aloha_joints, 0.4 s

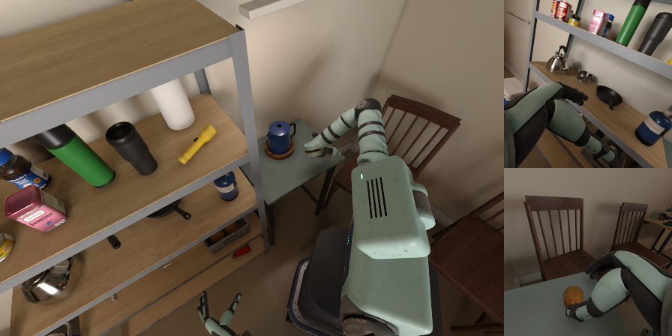R joints 36 101 -76 113 -148 109 5, 204 -602 53, 7 -60 -80, -99 -11 0, 57, tips 13 4 104, 17 75 105, 3 74 105. L joints -52 101 52 137 36 -11 144, 417 237 312, 27 -88 -39, -95 -31 2, 81, tips 13 10 103, 18 -89 104, 3 -89 105. Torso joints 231. Base. Camera 243 260 1023, 28 -53 -80, -93 -34 -10
[-0.909, 1.757, 0.911, 2.392, 0.622, -0.197, 2.515, 1.00, 0.013, 0.010, 0.103, 0.018, -0.089, 0.104, 0.003, -0.089, 0.105, 0.629, 1.769, -1.320, 1.980, -2.577, 1.907, 0.084, 0.71, 0.013, 0.004, 0.104, 0.017, 0.075, 0.105, 0.003, 0.074, 0.105, 0.231, 0.000, 0.000, 0.000]

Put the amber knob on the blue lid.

[-0.908, 1.759, 0.910, 2.391, 0.621, -0.197, 2.516, 1.00, 0.013, 0.010, 0.103, 0.018, -0.089, 0.104, 0.003, -0.089, 0.105, 0.617, 1.744, -1.324, 1.944, -2.578, 1.883, 0.086, 0.58, 0.013, 0.010, 0.104, 0.017, 0.070, 0.105, 0.003, 0.069, 0.105, 0.231, 0.000, 0.000, 0.000]
